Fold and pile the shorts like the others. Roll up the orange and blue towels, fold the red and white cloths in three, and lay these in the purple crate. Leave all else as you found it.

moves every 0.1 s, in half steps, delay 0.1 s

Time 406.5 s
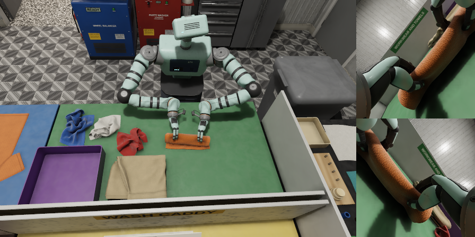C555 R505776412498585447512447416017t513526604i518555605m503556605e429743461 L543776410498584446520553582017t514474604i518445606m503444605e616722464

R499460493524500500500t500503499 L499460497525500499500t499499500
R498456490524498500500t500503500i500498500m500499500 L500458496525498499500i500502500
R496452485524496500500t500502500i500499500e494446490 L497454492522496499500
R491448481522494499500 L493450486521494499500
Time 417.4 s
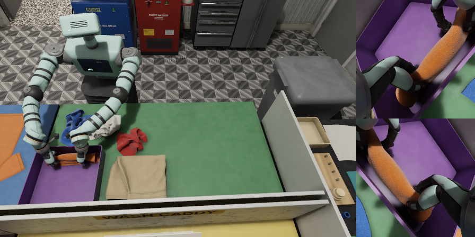C555 R346778373497592539522539411019t513523605i517554606m503555605e312727445 L383778376498592539509461592019t513476605i518446606m503444605e428720442

R501494498496500498500t500502500i501500500 L503494499t500498499i500500499
R501494498t500496500i500505500m500505500 L502494496497500501500t500504499i500495499m500496500
R501496498497500501500t500499500i500502500m500502500 L502494496t500501500i500498500m500499500
R500496496t500494500i500507500m500507500 L502496496498500499500t500507500i500493500m500494500
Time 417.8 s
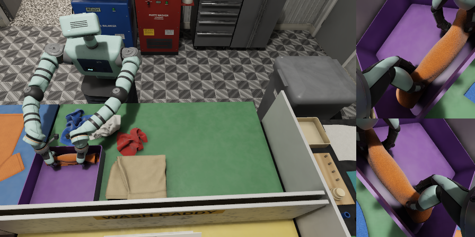C555 R346777372498593538522537410024t513521605i518557606m503557605e312727445 L383777374497593538509463592023t513478604i518443605m503442605e428720442

R500494496t500498499i500503500m500501500 L502496496498500499500t500504500i500496500m500497500
R501494498498500499500t500493499i500506500m500505500 L502494496t500510500i500493500m500493500
R501494498496500500500t500499500i500501500m500500499 L503494499496500500500t500502500i500499500m500499500
R501488498489502499500t500495500i500505500m500506500 L502490501487500499500t500505500i500495500m500494500
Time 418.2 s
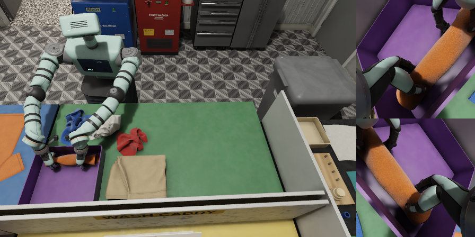C555 R346777370498593537522536409034t513516604i518562606m503562606e315726444 L383777372497593537509463593036t513486605i518437605m503437605e424721443

R501484503480500500500t500499500i500502500m500502500 L504484502481500498500t500501500i500498500m500498500e538480494
R500482504478500499500t500494500i500507500m500507500 L503480504478500499500t500506500i500493500m500493500
R500478504479500497500t500492500i500508500m500508500 L502478505480500500500t500507500i500493500m500493500
R501464507481500498500e463488507 L501464507482500500500
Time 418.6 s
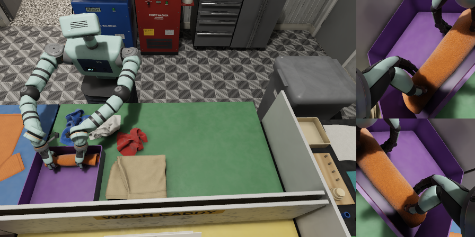C555 R346774369498597524522524405043t513512605i518568606m503567605e307727445 L383774371499597524509477597045t513490605i518432605m503432605e432716441

R499448511485500499500t500499500i500500499m500501500 L502448510485500499500t500501500i500499500m500499500
R499440511487500499500t500498500i500501500m500502500 L501440512487500500500t500501500i500499500m500499500
R501440512487500499500t500498500i500502500 L501440512487500500500t500501500
R499440511487500499500 L501440512487500499500
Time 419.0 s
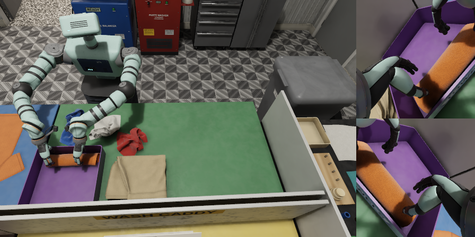C555 R346764370499599512522512403052t513507605i518571605m503572605e298723447 L383764372499599512509488599053t513493605i518428605m503428605e439709442

R499440513487500499500 L500442513487500499500
R500446524489500499500 L498446523489500499500
R499452535491500500500 L498452537493500501500
R498454541494500499500 L498452541494500499500
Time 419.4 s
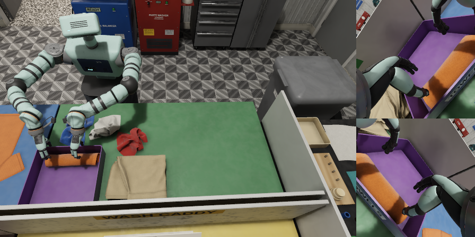C555 R346754372500600504522504403055t513506605i518573605m503573605e292719449 L383754375500600504509496600054t513494605i518428605m503427605e444701443

R498454541496500500500 L498452541494500499500
R498452541496500500500 L500454542496500500500
R499456539494500499500 L500458538496500500500
R500472524 L500474524
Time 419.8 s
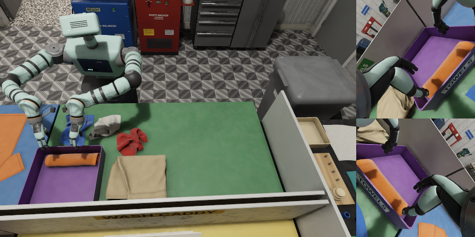C555 R345744381500600499522499402055t513506605i518573605m503573605e285714453 L383744383500600498509502600054t513494605i518428605m503427605e449693446

L500490509
R502498501
hold
hold
